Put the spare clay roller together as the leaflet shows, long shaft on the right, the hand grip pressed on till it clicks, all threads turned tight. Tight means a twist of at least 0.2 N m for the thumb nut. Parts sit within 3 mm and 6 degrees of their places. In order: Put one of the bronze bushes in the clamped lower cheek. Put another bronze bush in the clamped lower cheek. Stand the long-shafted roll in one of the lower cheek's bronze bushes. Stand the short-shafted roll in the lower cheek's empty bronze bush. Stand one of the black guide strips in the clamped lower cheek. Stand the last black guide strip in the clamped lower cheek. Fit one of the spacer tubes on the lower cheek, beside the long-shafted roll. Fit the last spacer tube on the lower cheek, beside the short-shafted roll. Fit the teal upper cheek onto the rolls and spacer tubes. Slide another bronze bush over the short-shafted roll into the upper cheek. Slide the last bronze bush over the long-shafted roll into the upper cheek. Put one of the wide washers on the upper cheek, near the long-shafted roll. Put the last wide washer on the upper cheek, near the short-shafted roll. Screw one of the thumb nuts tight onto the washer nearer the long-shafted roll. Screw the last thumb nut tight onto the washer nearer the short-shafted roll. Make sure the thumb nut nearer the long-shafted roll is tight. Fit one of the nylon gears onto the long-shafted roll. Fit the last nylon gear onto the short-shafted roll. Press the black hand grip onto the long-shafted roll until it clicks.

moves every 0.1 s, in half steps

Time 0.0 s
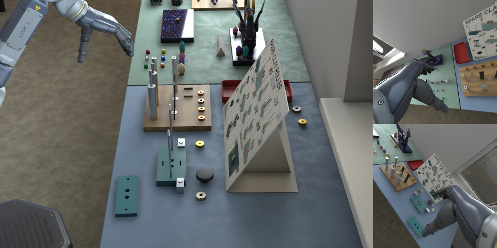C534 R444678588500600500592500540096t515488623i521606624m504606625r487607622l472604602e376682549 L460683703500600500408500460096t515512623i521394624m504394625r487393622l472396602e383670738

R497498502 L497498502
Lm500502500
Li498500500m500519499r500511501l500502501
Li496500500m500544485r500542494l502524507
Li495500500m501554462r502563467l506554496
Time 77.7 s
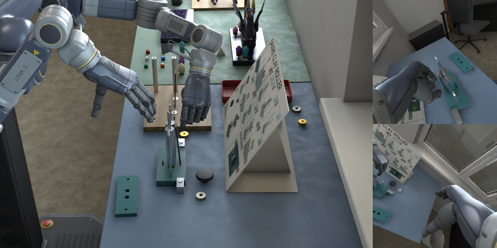C534 R462678522500600500600500499096t515488623i521606624m504606625r487607622l472604602e384683513 L491738599474597497500503600015t515474624i515432625m507457574r490460566l479461559e466697692

hold
L501496502
L504494502
L504484502
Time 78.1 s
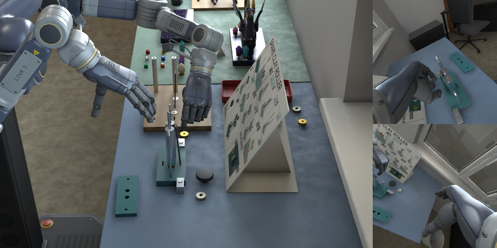C534 R462678522500600500600500499096t515488623i521606624m504606625r487607622l472604602e384683513 L492737599474597497500503600015t515474624i515432625m507457574r490460566l479461559e466697691

L500474504
L496476512501500497500
L495482526500500493500
L497488556501500486500e498490562
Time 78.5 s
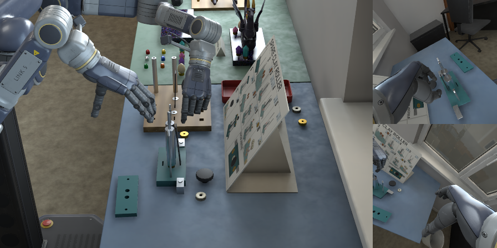C534 R462678522500600500600500499096t515488623i521606624m504606625r487607622l472604602e384683513 L492732603478598497500503600015t515474624i515432625m507457574r490460566l479461559e467695694

L494490581501500476500t500502500i500499500
L489492596500498469500
L485494598500500465500
L484496592501500464500e464496602
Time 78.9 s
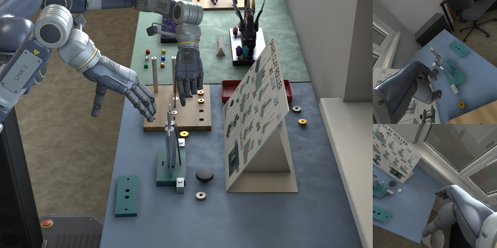C534 R462678522500600500600500499096t515488623i521606624m504606625r487607622l472604602e384683513 L491731623502600497500503600017t515476624i515431625m507456574r490460566l479461559e463695717

L482496586501500464500e459492593
L481496584501500464500e452498586
L481498584501500464500e442504585
L480498585501498464500e432508584
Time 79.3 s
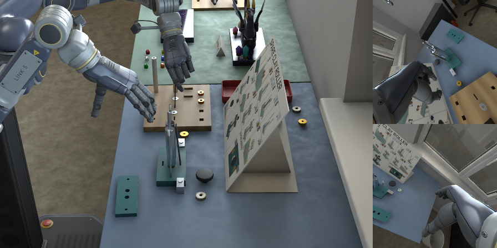C534 R462678522500600500600500499096t515488623i521606624m504606625r487607622l472604602e384683513 L489730642530595498500502600017t515476624i515431625m507456574r490460566l479461559e451694738

L477498589501498464500e421510581
L476500595502500466500
L477500596502500466500
L480500585502500473500
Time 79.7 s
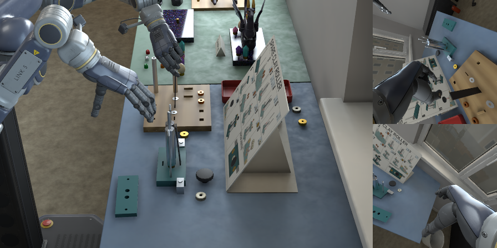C534 R462678522500600500600500499096t515488623i521606624m504606625r487607622l472604602e384683513 L485730662554584499500501600017t515476624i515431625m507456574r490460566l479461559e430699756

L482502567500500481500e411518538
L491510539501498490500
L495516515
L498512504500500500500
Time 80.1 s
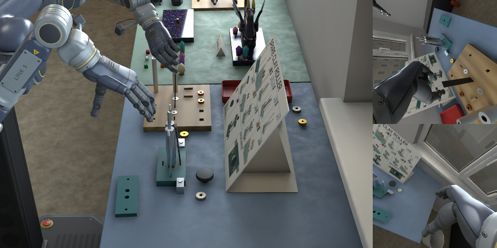C534 R462678522500600500600500499096t515488623i521606624m504606625r487607622l472604602e384683513 L484732669560580500499501600017t515476624i515431625m507456574r490460566l479461559e417702761

L498504501
hold
hold
hold
hold
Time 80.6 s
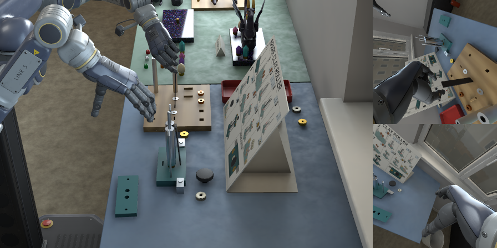C534 R462678522500600500600500499096t515488623i521606624m504606625r487607622l472604602e384683513 L484732669560580500499501600017t515476624i515431625m507456574r490460566l479461559e417703761

L498506501
L499514503
L499520503
L498520501t501496500i500504500
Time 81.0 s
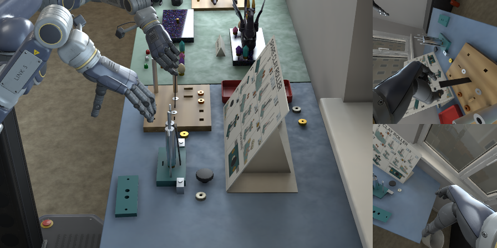C534 R462678522500600500600500499096t515488623i521606624m504606625r487607622l472604602e384683513 L484735669560580500499501600017t515476624i515431625m507456574r490460566l479461559e416704761

L498516501i500505500
L498514501t500496500i500505500
Lt500497500i500505500
Lt500497500i500505500
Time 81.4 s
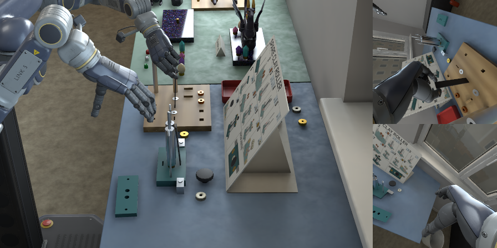C534 R462678522500600500600500499096t515488623i521606624m504606625r487607622l472604602e384683513 L484738669560580500499501600010t515471624i515436626m507456574r490460566l479461559e415706761

Lt500497500i501506500
Lt500498500i500504499
Lt500492498i501509497m500500498r500500498l500500499
Lt501485495i502514494m500500497r500500497l500500497
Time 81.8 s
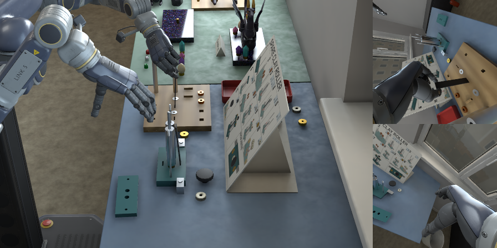C534 R462678522500600500600500499096t515488623i521606624m504606625r487607622l472604602e384683513 L484738669560580500499501600008t515471624i515440626m507456574r490460565l479461559e415706761

L497500502t502483494i503515494m500500497r500500497
L494500501501500497500t502482494i503516494m500500497r500500497l501500497
L489498502501500494500t501488497i502513496m500500497r500500497
L489498502499500494500t500498500i500503500m500500497r500500497l501499498
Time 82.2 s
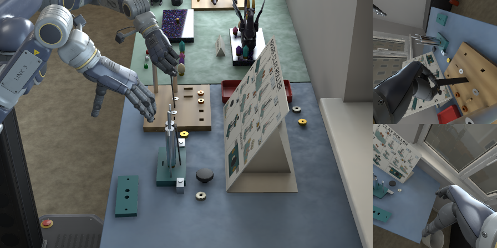C534 R462678522500600500600500499096t515488623i521606624m504606625r487607622l472604602e384683513 L483738670561579500499500600000t516460621i517449622m507456570r490460561l479461556e414707761

L491496501500500496500t499506503i498494503m499500505r500500505l500500504
L494488501501500497500t499503503i499497503
L496482500t500500502
L498478501t500496500i500504500m500500501
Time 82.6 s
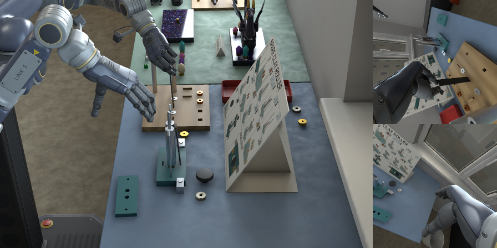C534 R462678522500600500600500499096t515488623i521606624m504606625r487607622l472604602e384683513 L482736670563577500499500600000t515464625i516445626m506456574r490460566l479461559e413707761

L498476497t500494500
L494478483t500495500
L494488483i500502500
Lt501493497i502509497m500500499r500500499l500500499
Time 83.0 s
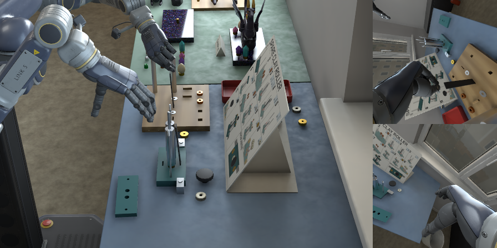C534 R462678522500600500600500499096t515488623i521606624m504606625r487607622l472604602e384683513 L482732667563577500499500600000t515460625i516447626m506457574r490460566l479461559e417705761

Lt502487495i503516494m500500497r500500497l500500497
Lt502484494i503518493
Lt501493498i501508497m500500497r500500497l501500497e503478505
Lt500497499i500504499m500500497r500500497l501499498e506448510
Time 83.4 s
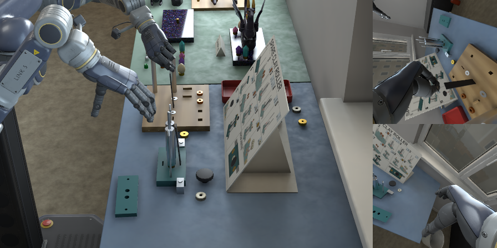C534 R462678522500600500600500499096t515488623i521606624m504606625r487607622l472604602e384683513 L482732667563577500499500600000t515460625i518450625m506456571r490460563l479461556e417703761

Lt500499499i499498500m500500497l500499498e506434513
Lm501500500r500499500l500500501e506426510
Lt500496499i500499500m500500503r500499502l500501502e508428505
Lt500495499i501500500r500500503l500501503e509432499
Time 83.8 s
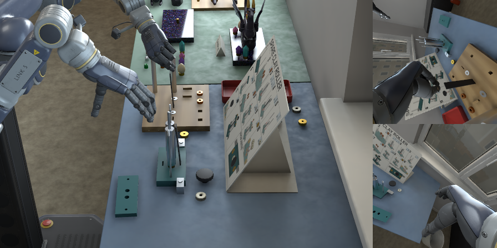C534 R462678522500600500600500499096t515488623i521606624m504606625r487607622l472604602e384683513 L482732667563577500499500600000t514462625i517450625m506457570r490459562l479460556e419688763

Li501500500e506436499
Lt501496499i500499500m500500501
Lt500497499m500500501e502486499
Li499498500m500500501r500500501l500500501
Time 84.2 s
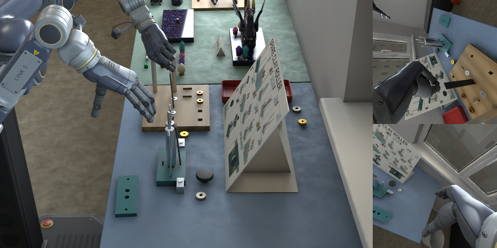C534 R462678522500600500600500499096t515488623i521606624m504606625r487607622l472604602e384683513 L482732667563577500499501600000t514461625i518450625m506456572r490460564l479461558e420679763

Lm500500501
Li500499500
hold
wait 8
L494486506501500497500i500498500
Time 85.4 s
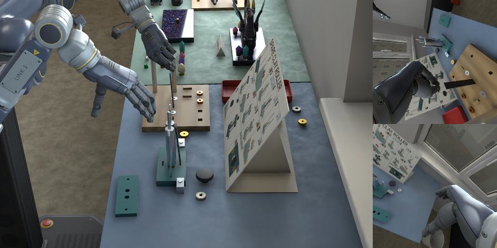C534 R462678522500600500600500499096t515488623i521606624m504606625r487607622l472604602e384683513 L482732667563577500499501600000t514462625i518450625m506456573r490460565l479461559e420679763

L490478511502498496500
L487484510501496494500t500501499i499493501
L489496509500498493500t500510500i498485502m500500501r500500501
L494512506501498494500t500515500i497476502l500500501
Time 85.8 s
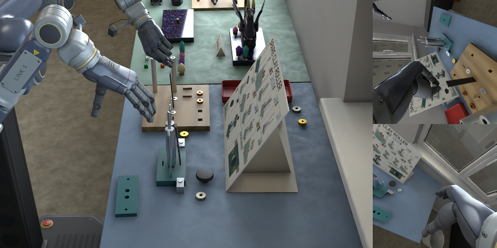C534 R462678522500600500600500499096t515488623i521606624m504606625r487607622l472604602e384683513 L480729669566575502498500600000t514464624i517447626m506457573r490460565l479461559e416678764

L498522504i498482500
L498516501i499491498
hold
hold
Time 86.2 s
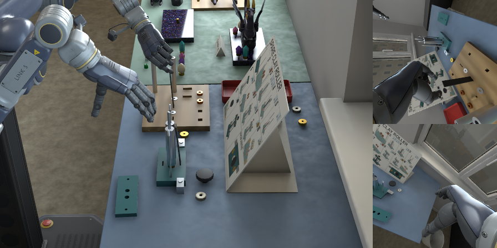C534 R462678522500600500600500499096t515488623i521606624m504606625r487607622l472604602e384683513 L480732669567574503497499600019t514477625i515429626m506456574r490460566l478461560e416682764

Lt501500500
hold
hold
L497508502499502498500
L497516502
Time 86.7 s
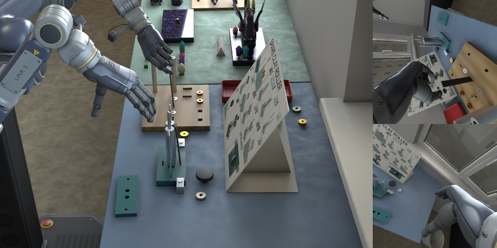C534 R462678522500600500600500499096t515488623i521606624m504606625r487607622l472604602e384683513 L480733669567574502498499600019t515477625i515429626m506456574r490460566l478461560e416683764

L497520502499502498500t500499500
L498520504499502498500t500495500i500505500
L498518504t500495500i500506500
L497514502t500495500i500506500
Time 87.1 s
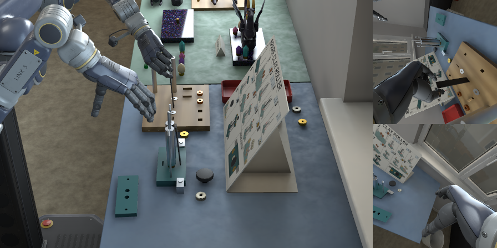C534 R462678522500600500600500499096t515488623i521606624m504606625r487607622l472604602e384683513 L480737669568573501499500600012t515472625i515434626m506456574r490460566l478461560e414687765

L498508501t500495500i500506500
Lt500496500i500506500
Lt500496500i501506500
Lt500496499i501506498
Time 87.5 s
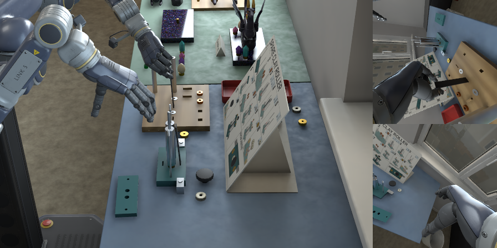C534 R462678522500600500600500499096t515488623i521606624m504606625r487607622l472604602e384683513 L480738669568573501499500600008t515470625i516438627m506456574r490460566l478461560e414688765

Lt501489496i502511495m500500497r500500498l501500498
Lt502482494i503517493r500500497
Lt502482494m500500497l501500497
L501498502499500503500i502517494m500500497r500500497
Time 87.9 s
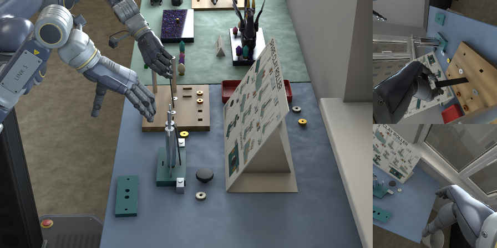C534 R462678522500600500600500499096t515488623i521606624m504606625r487607622l472604602e384683513 L480738669568574501498500600006t516468624i517439625m506456571r491460563l479461557e414688765

L505498504500500507500m500500497r500500497l501500497
L506496501t500489497i501512497m500500497
L503496501499500503500t500499500i500502500m500500497r499500497l500500498
L501496502499500503500t500501500i500501500m500500497l500500498
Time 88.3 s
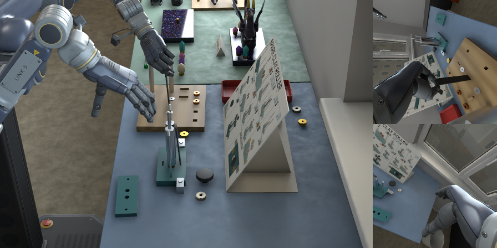C534 R462678522500600500600500499096t515488623i521606624m504606625r487607622l472604602e384683513 L481738670565576501498500600000t516461622i517448623m506456567r490460560l479461554e416684764

Lt499504502i499496502m500500507r500500506l499500505
L498496501t499501502i499498502
hold
Lt500497501i500503501
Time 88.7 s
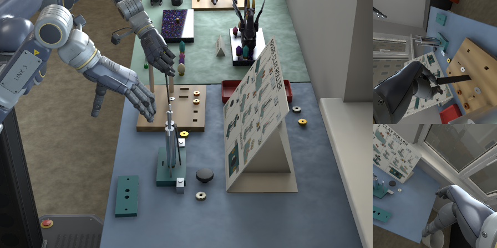C534 R462678522500600500600500499096t515488623i521606624m504606625r487607622l472604602e384683513 L481737670564576501498500600000t515462624i516446625m506456574r490460566l478461559e417682764

Lt500495500i500504500
Lt500495500
Lt500494498i501506498
Lt501492497i502509497m500500497r500500497l501500497
Lt501496498i501505498
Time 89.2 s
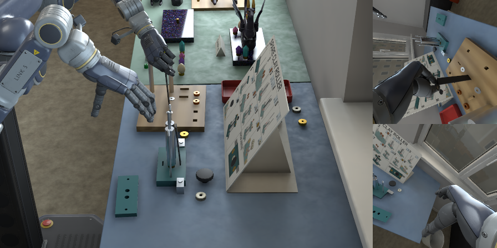C534 R462678522500600500600500499096t515488623i521606624m504606625r487607622l472604602e384683513 L481737670564576501499500600000t515459624i517449626m506456574r491460565l479461559e417682764

Lt500503500i499497500m500500499r500500499l500500499
Lt500512500i498487500m500500502r500500502l500500502
Lt500516500i498482500l500500502
Ll500500502
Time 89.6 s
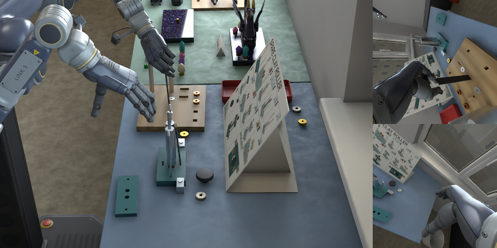C534 R462678522500600500600500499096t515488623i521606624m504606625r487607622l472604602e384683513 L481737670564576501499500600007t515469624i515438625m506456574r491460565l479461559e417682764

hold
hold
hold
L496500500
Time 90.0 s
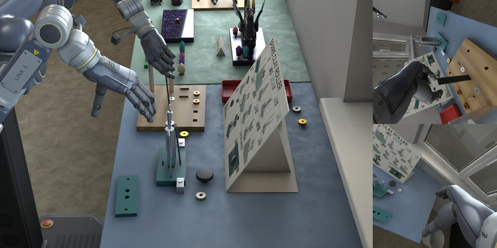C534 R462678522500600500600500499096t515488623i521606624m504606625r487607622l472604602e384683513 L481737670565576501499500600018t515476624i515430625m506456574r491460566l479461560e417682764

L491500501499500498500
L487502501500500496500
L482504502500500496500
L480506503500502496500
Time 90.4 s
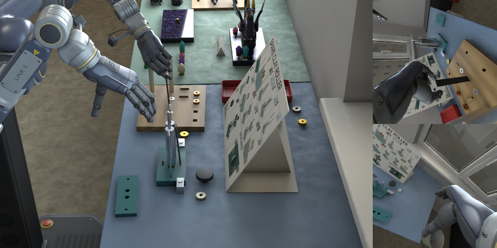C534 R462678522500600500600500499096t515488623i521606624m504606625r487607622l472604602e384683513 L478738670566575500499501600018t515476624i515430625m506456574r491460566l479461560e414686765

L482504502500502496500
L487502501
hold
L497500502
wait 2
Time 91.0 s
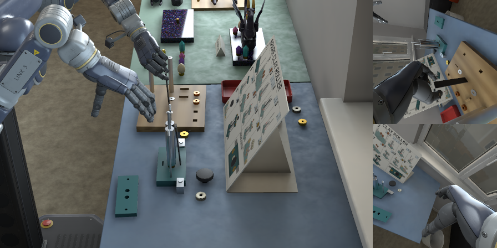C534 R462678522500600500600500499096t515488623i521606624m504606625r487607622l472604602e384683513 L476739670568574500499501600018t515476624i515430625m506456574r491460566l479461560e411688766

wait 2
L497500499t500496500i500505500
Lt500495500
Lt500495500i500506500
Lt500496500
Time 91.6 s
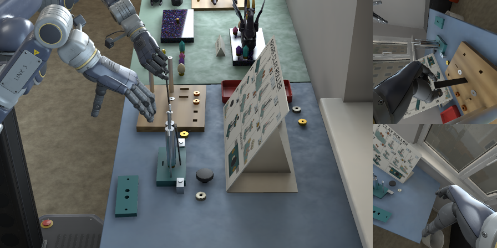C534 R462678522500600500600500499096t515488623i521606624m504606625r487607622l472604602e384683513 L476739670568574500499501600011t515472624i515435626m506456574r491460566l479461560e411688766

Lt500497499i500505499l500500499
Lt500498500i500501500l501500500
Li501504499
Lt500494499i501508498m500500498r499499498l500500498
Lt501490497i502512496m500500497r500500497l500500497
Li501509497m500500497r500500497
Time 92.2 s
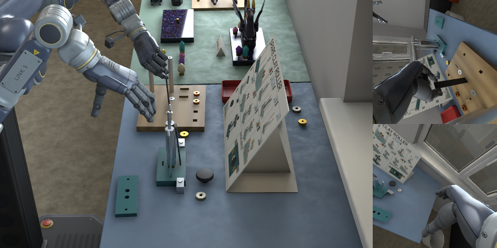C534 R462678522500600500600500499096t515488623i521606624m504606625r487607622l472604602e384683513 L476739670568574500499501600007t515470624i516439625m506456572r490460564l479461558e411688766

Lt501492498i501508498m500500497r500500497l501499497
Lt501491498m500500497r500500497
Lt501490497i502509497m500500497r500500497l500499498
Lt501491498i502508498m500500497r500500497l500500498
Lt501494498i501506498m500500497l500500498
Lt500495499m500500497r500499498l500499498
